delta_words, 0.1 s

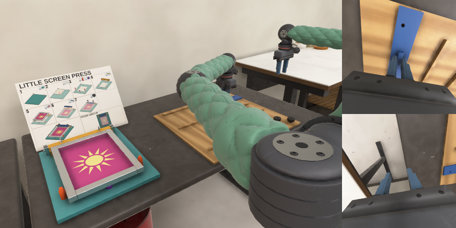R 596 435 1343, 0 100 0, -85 0 -53, 44. L 274 549 1265, 0 100 0, 52 0 -85, 12. Base. Camera 1322, -2 45 89, 100 5 0

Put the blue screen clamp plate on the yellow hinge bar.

R right 0 L left 1 up 25 tipaway 0 close 12 B500500500
